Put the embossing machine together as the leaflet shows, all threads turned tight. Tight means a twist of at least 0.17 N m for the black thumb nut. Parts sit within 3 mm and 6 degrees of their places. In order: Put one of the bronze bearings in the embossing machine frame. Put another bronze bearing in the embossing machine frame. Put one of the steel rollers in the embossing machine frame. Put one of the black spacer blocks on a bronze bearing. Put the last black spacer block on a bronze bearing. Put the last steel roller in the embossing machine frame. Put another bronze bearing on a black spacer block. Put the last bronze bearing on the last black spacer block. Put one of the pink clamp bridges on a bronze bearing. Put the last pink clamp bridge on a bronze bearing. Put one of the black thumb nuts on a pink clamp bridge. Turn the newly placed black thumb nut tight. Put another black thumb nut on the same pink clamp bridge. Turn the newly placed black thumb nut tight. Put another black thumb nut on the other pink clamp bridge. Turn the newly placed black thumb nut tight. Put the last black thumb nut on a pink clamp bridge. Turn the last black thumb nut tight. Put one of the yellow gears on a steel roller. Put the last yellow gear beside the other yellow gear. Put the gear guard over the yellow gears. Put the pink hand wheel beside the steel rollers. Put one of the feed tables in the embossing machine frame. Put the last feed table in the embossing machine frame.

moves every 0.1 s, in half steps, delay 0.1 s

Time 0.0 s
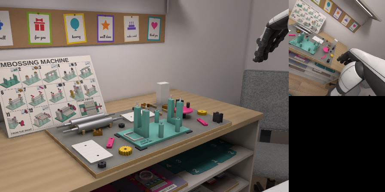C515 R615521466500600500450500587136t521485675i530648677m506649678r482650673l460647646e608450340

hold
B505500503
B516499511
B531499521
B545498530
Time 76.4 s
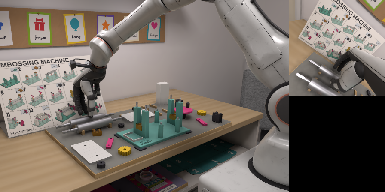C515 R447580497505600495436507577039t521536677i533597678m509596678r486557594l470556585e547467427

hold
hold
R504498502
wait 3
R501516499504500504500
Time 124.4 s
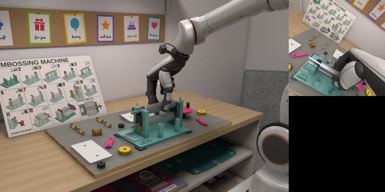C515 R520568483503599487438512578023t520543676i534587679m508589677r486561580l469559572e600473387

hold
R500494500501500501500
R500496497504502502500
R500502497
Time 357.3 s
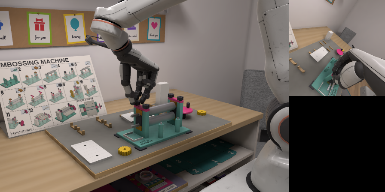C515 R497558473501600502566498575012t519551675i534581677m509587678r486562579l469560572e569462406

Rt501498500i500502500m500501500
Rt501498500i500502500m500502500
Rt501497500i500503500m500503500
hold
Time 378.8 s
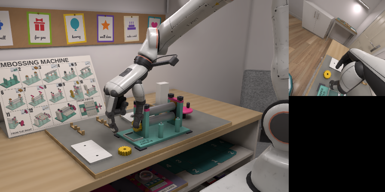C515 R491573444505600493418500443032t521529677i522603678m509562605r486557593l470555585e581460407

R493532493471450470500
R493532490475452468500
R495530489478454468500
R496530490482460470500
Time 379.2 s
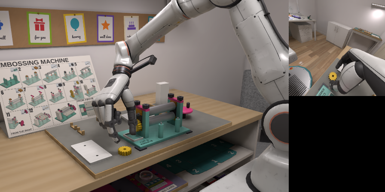C515 R490579442530593480444500417032t521529677i522603678m509562605r486557593l470555585e559471425

R496532493489472477500
R500528494495482486500
R503516497
R503504500500498497500
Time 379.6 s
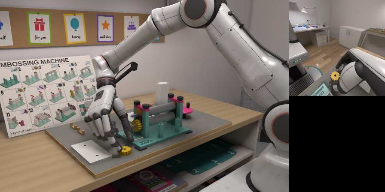C515 R490585440547586480461500408032t521529677i522603678m509562605r486557593l470555585e544483432

hold
hold
R503508497
R502516496
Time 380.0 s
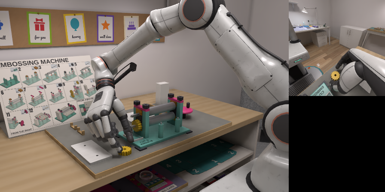C515 R490585440548586480461500408032t521529677i522603678m509562605r486557593l470555585e543484433

R503518497
R503514500
R503508500
hold
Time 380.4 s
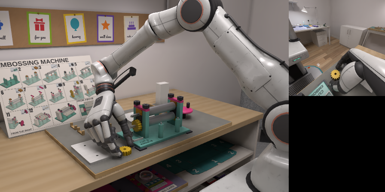C515 R490589440548586480461501408032t522529677i522603678m509562605r486557593l470555585e542486433

hold
Rt499504500i499498500
Rt499506500i499496500
hold
Rt499506500i500495500
Rt499506500i500494500
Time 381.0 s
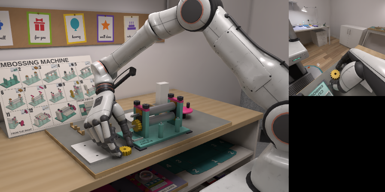C515 R490589440548586481461501408028t522533677i521602678m509562605r486557593l470555585e542486433

Ri500494500
Rt499507499i500494500
Rt499508499i500494500
Rt499507499i500494499
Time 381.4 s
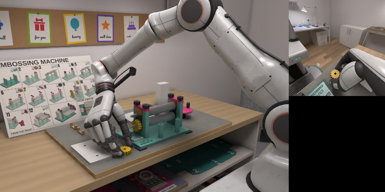C515 R490589440548586481461501408022t522536677i521597678m509562605r486557593l470555585e542486433

Rt499501499i500497499
Rt500506498i501493498m500500499r499501499l500500499
Rt500510497i501489497m500500495r500500496l501500496
Rt500513497i501486497l501501496
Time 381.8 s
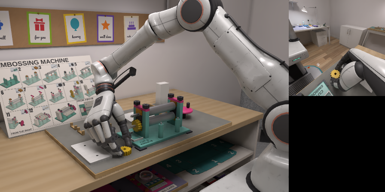C515 R489589440548586480461501408018t522539677i522595678m509562605r486557593l470556585e542486433

Rm500500495r500500496l501501496
Rm500500496r500500496l501501496
Ri502488497m500500496r500500496
Rm500500496r500501496l500501497
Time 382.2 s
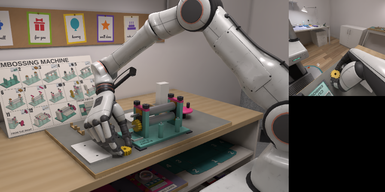C515 R490589440548586480461500408017t522539676i521593678m509562599r486557588l470557579e542486433

R503498500m500500496r500501496l500501497
R504482502503506506500m500500496r499501496l500501497
R504466502505514511500t500511498i501490498m500500496r499501496l500501497
R508462503512524519500t501510498i501492498m500501496l500501497
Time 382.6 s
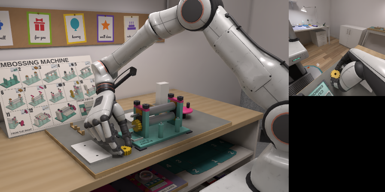C515 R489588440546586480460501409017t521539676i522593678m509562594r486558583l470558575e543484433

R510470502518534524500t501509498i500493498r500502498
R510472502523540527500t501510498i501491498m500502498l500501499
R508472503529544527500t501511498i501489498r500502499
R507470502535544525500t502512497i502488497r499502499
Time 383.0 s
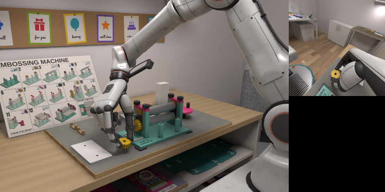C515 R490582441527595483439503421018t521539676i521594678m509563590r486559580l469559573e559471424

R507470499536544521500i502487497
R504472499536542518500
R504474499536540515500t501512497
R501478499534536509500
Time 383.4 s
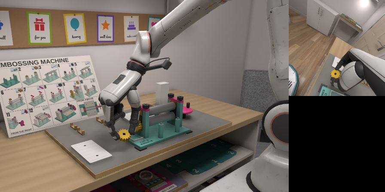C515 R490576442510599503415510448018t522540676i521594678m509564589r485561579l469560572e580460406

R501482499530532505500
R500486500524526502500
R500486500521520502500
R497488500520518500500
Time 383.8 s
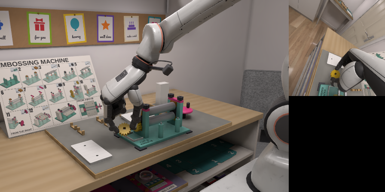C515 R490573443509597522405515474018t522540676i521594678m509564589r485561579l469560572e594458395

R497490500516516499500
R499492501516514499500
R500492503516514499500
R499492501514516497500
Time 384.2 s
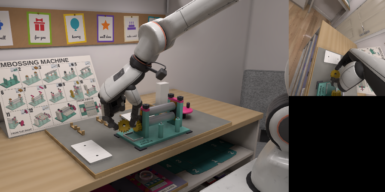C515 R489570444513594533402518488018t522540676i521594678m509564589r485561579l469560572e598459394

R499492501514516495500
R497492503517518495500
R496494507519520493500
R496494510520524492500
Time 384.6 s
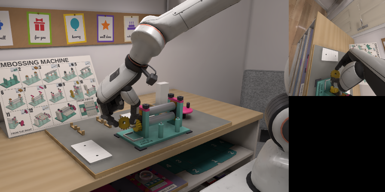C515 R489569445521589541402521503018t522540676i521594678m509564589r485561579l469560572e597458394

R493496513524530488500
R491500517527534482500
R487506521532540478500
R487510524530542474500
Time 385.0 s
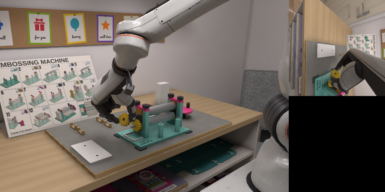C515 R488568448538579549408527528018t522540676i521594678m509564589r485561579l469560572e586459397

R488512522527540471500
R492514524523538469500
R497514523519536471500
R505510523512526478500
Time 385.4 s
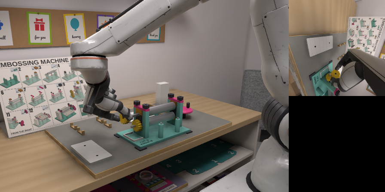C515 R487569453567559546428534560018t522540676i521594678m509564589r485561579l469560572e559465399

R514506520507516485500
R512502513
hold
hold
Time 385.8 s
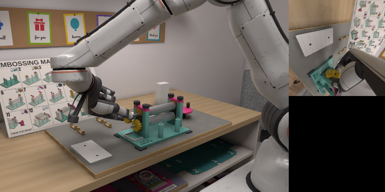C515 R488570457579548539441538572018t522540676i521594678m509564589r485561579l469560572e548471401

hold
R506500500
R507500502501498501500
R507498504503496503500
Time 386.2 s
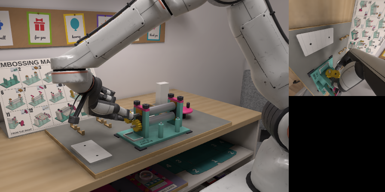C515 R489570457579547540441538571018t522540676i521594678m509564589r485561579l469560572e548471401

R508498506t500510498i501489497
R511498506t500506499i501493499
R511498506t500505499i501495499m500500501r500500501l501499501
R511498506m500499502
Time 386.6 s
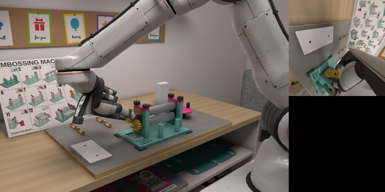C515 R490570459577548542439536571019t522539677i521594678m509564589r485561579l469560572e550470401

R510498507m500499503r500500502l501499502
R510498507
R511500506
R511500506
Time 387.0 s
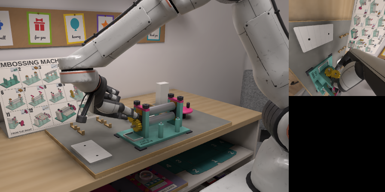C515 R492570460577548542439536571019t522539677i522594678m509563592r486560582l469559574e551469401

R511498506
R510498507
R510498507
R510498507
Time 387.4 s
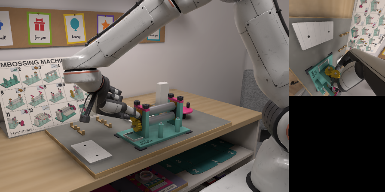C515 R494570461577548542439536571019t522539677i522594678m509563592r486560582l469559574e553469402

R511498506
R511498506
R510498504
R507498504
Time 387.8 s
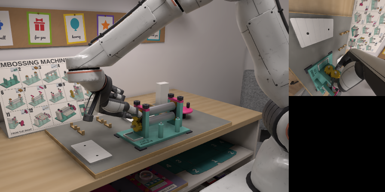C515 R495570463577548542439536571019t522539677i522594678m509563592r486560582l469559574e554468402

hold
hold
hold
Rt500505499m500500501
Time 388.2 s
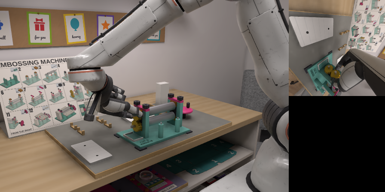C515 R496570463577548542439536571018t522539677i522594678m509563592r486560582l469559574e554468402

Rt500502500i500498500
Rt500499500i500501500m500500499
Rt500499500i500501500m500500499
Rt500498500i500502500
Rt500498500i500502500
Rt500495500i500505500m500500501r500500501
Rt500493500i500507500m500499507r500499502l500499502
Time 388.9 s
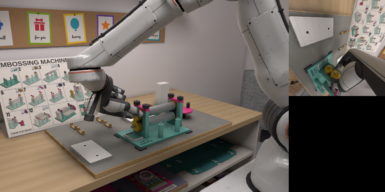C515 R496570463577548542439536571022t522537677i522597679m509563591r486560582l469559574e554468402

R503498500m500499510r501496505l501496505
Rm499499510r500497506l501497505
Rm499500507r500498505l501499503
Rl501500502
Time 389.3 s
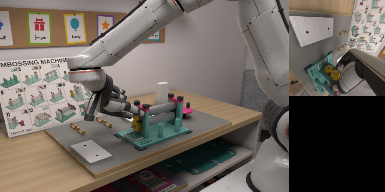C515 R496570463577548542439536571031t522530677i522604679m509562601r486557587l469555579e554468402

Rr500500503l501500502
Rm500500501r500500503l500500502
Rt500499500m500500501r500500503l500500503
Rr500500503
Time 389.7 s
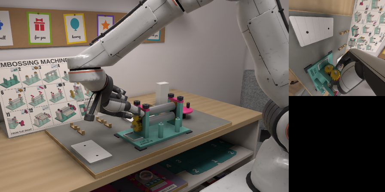C515 R496570463577548542439536571032t522530677i522604679m509561605r486557592l469555582e554468402

Rl501500502
R493484490
R482464478
R481434474
R489408480
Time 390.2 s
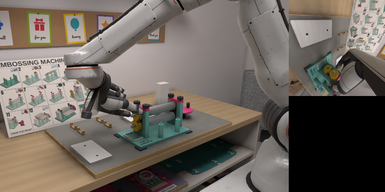C515 R494566461577548542439536571032t522529677i522604679m509561605r486557594l470555584e554468401

R515410519
R542436567
R560460600
R564478607500502500500
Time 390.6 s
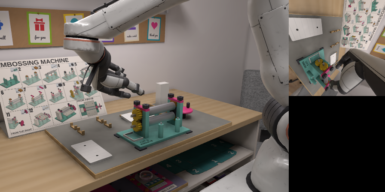C515 R496549465577548542439536571033t522529677i522604679m509561605r486557594l470555584e563464401

R563488606498510507500
R559492604497520517500
R559492604495532530500
R557492600495542538500
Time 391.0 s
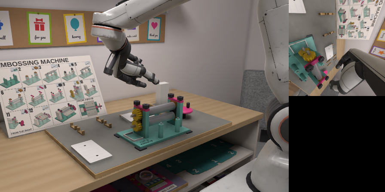C515 R509546488577554534443535575033t522529677i522604679m509561605r486557594l470555584e570462406

R559492599498546541500
R559492596501546541500
R560492595505546543500
R562496593508546543500
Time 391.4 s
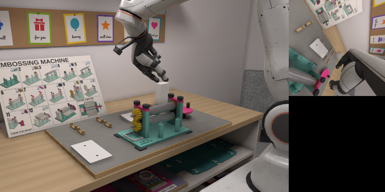C515 R521546509565576506464524590033t522529677i522604679m509561605r486557594l470555584e573463413

R562502590509546541500
R560508589511546540500
R559524585513548540500
R555540575518546539500
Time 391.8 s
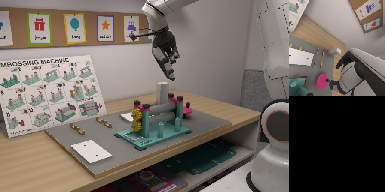C515 R532548528537592491493513599033t522529677i522604679m509561605r486557594l470555584e576463420

R543556550519544534500
R524564522518538530500
R508560500517530523500
R500546492514524517500t500499500i500500499
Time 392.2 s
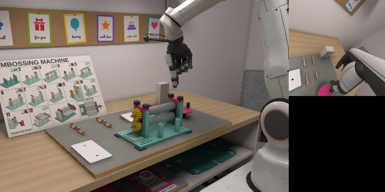C515 R540559540509599494524504597033t522529677i522604679m509561605r486557594l470555584e579464423

R491512508508524509500t500493500i500506500
R487478535504528502500i500507500
R479460559501532499500
R476460573499536499500
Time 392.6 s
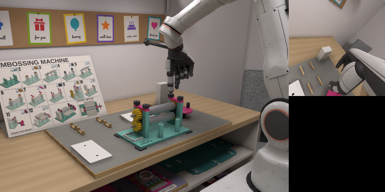C515 R538562544500600500543500591040t522524677i522609678m509562605r486557594l470555584e577465426

R476474579499536499500t500499500
R477490577500534500500
R477502572501530499500
R480506563501528499500
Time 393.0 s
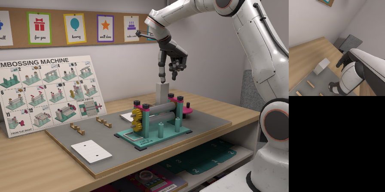C515 R532556561500600499566501575043t522522677i522611678m509562605r486557594l470555584e566478444

R483508552500524500500
R486510541500518500500
R491516528503512500500
R495524515503506500500
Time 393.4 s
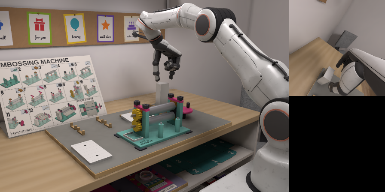C515 R528558573501600499578500562043t522522677i522611678m509562605r486557594l470555584e558496459

R498518507
R499506501500502500500
hold
R501498499
